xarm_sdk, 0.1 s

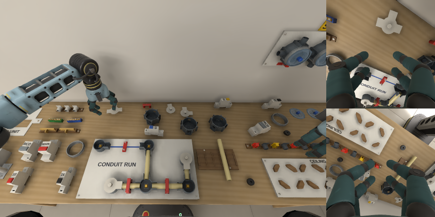R 300 -443 1071, 0 1 -100, -48 87 1, 22, tips 18 -19 131, 19 19 131, -19 19 131, -19 -19 131. L 523 262 976, -1 0 -100, 46 -89 -1, 46, tips 19 31 131, 19 -31 131, -19 -31 131, -19 31 131. Base. Head 0 52. Camera 128 -1 1477, 61 0 -79, 0 -100 0
right.set_servo_cartesian([299.6, -443.1, 1071.5, 179.7, 0.2, -151.0])
right.set_gripper_position(164)
right.move_thumb(18.3, -18.9, 131.1)
right.move_index(18.6, 18.9, 131.2)
right.move_middle(-18.6, 18.8, 131.0)
right.move_ring(-18.6, -19.1, 130.8)
left.set_servo_cartesian([523.1, 261.6, 976.3, -179.6, 0.6, 27.2])
left.set_gripper_position(350)
left.move_thumb(19.0, 31.0, 130.9)
left.move_index(18.6, -31.1, 130.8)
left.move_middle(-18.6, -31.0, 131.0)
left.move_ring(-18.6, 31.1, 130.6)
base.move(0.0, 0.0, 0.0)
head.move(-0.1, 52.1)

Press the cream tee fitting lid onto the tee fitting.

right.set_servo_cartesian([299.3, -443.0, 1071.6, 179.7, 0.2, -151.0])
right.set_gripper_position(161)
right.move_index(18.6, 19.0, 131.2)
right.move_middle(-18.6, 18.9, 131.0)
right.move_ring(-18.6, -19.2, 130.8)
left.set_servo_cartesian([546.4, 257.8, 974.8, -179.8, 0.3, 54.7])
left.set_gripper_position(353)
left.move_thumb(19.1, 31.2, 130.9)
left.move_index(18.6, -30.9, 130.8)
left.move_middle(-18.6, -30.5, 131.0)
base.move(0.1, 0.0, 0.0)
